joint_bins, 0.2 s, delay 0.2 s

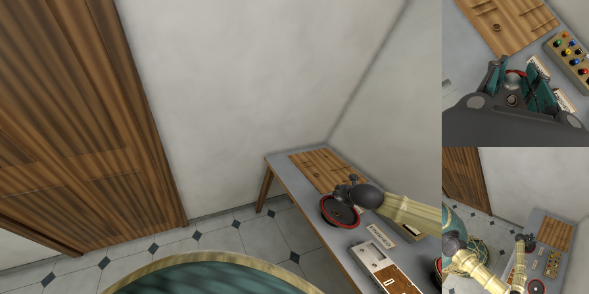R joints 108 78 50 128 35 64 91, 658 -456 143, 60 -24 -76, -38 -93 0, 37. Torso joints 720. Base. Camera 132 19 778, 74 18 -65, 24 -97 0

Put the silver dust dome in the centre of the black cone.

122 128 124 129 118 127 137 77 128 128 128 128
